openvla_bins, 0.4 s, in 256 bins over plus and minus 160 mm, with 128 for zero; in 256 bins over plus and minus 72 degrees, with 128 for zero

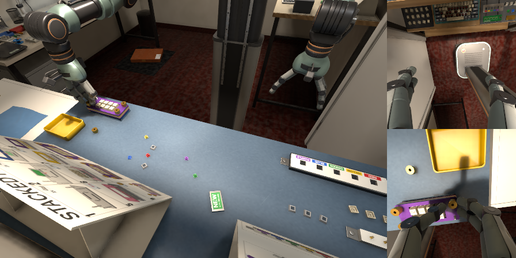R -363 -101 666, 4 67 74, -89 -32 33, 20, tips 0 -19 145, 12 18 147, -12 18 147. L 335 -108 630, 3 66 75, -87 -35 34, 126, tips 0 75 145, 12 -74 147, -12 -74 147. Base. Camera 471, -3 -67 -75

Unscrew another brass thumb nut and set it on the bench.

127 132 131 130 164 168 40 128 128 128 128 128 128 128 128 128 128 128 128 128 128 128 255 128 128 128 128 128 128 128 128 128 128 128 128
